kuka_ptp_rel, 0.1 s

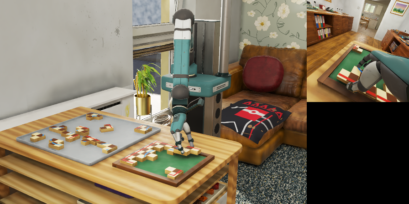R joints -29 46 103 -14 39, 595 337 42, 1 43 -90, 100 -1 0, 37, tips 16 10 124, 15 80 125, 6 44 65. Torso joints 561. Base. Camera 1786 1024 610, -79 -56 -27, -58 82 0

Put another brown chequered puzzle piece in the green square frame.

PTP_REL {A1 0.03, A2 0.14, A3 0.12, A4 -0.25, A5 -0.02}
GRIP(22.4)
